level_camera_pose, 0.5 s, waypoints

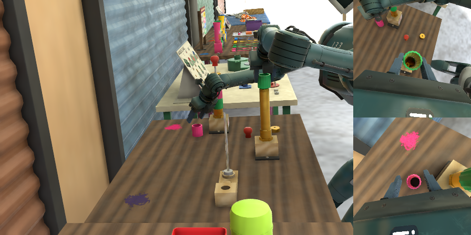R 28 542 1763, -40 79 47, 77 1 64, 58. L 272 336 1488, 1 79 62, 100 2 -4, 43. Base. Camera 1339, -3 29 96, 100 10 0
R507636691460579547577501564058 L568584622501579562600502496043 B500500500

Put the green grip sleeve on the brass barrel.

L568608622501579562600502496034
